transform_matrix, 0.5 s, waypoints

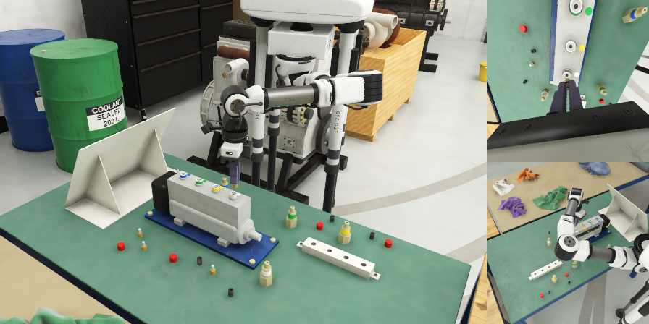R 695 -61 221, 0 0 -100, -100 -7 0, 7. Base. Camera 1612 250 809, -83 -26 -48, -30 95 1
matrix: 0.070 -0.998 -0.004 0.695 -0.998 -0.070 -0.002 -0.061 0.002 0.004 -1.000 0.221; gripper: 0.007
base: 0.000 0.000 0.000

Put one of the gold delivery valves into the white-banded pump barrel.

matrix: 0.070 -0.998 0.001 0.696 -0.998 -0.070 -0.003 -0.062 0.003 -0.001 -1.000 0.211; gripper: 0.000
